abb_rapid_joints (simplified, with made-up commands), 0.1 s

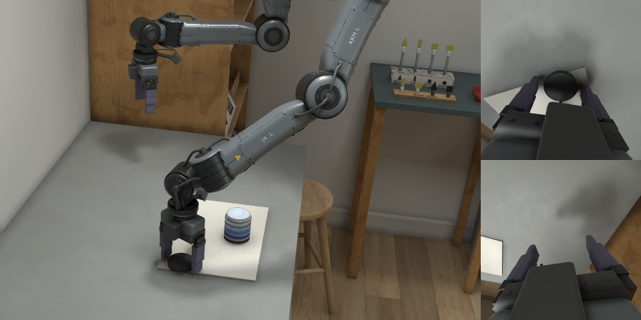R joints -3 -4 16 99 -27 -96 11, 400 -294 186, 0 0 -100, 0 -100 0, 94. L joints 20 12 -18 46 -33 -57 73, 469 256 24, 0 0 -100, 51 -86 -1, 82. Torso joints 650. Base. Camera 942 1571 1009, -37 -81 -46, -92 38 7
T_ROB_R: MoveAbsJ [-3.5,-3.8,15.6,99.4,-26.7,-95.8,10.8], v10, fine, tool0;
T_ROB_R: g_MoveTo 94.0;
T_ROB_L: MoveAbsJ [20.2,12.2,-18.4,45.5,-33.2,-57.5,73.0], v10, fine, tool0;
T_ROB_L: g_MoveTo 82.4;
Set_torso [650.1];
Set_base [0.0,0.0,0.0];

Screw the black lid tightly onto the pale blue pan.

T_ROB_L: MoveAbsJ [20.1,12.2,-18.5,45.6,-33.2,-57.5,73.1], v10, fine, tool0;
T_ROB_L: g_MoveTo 52.4;
Set_base [-0.2,-0.1,0.0];
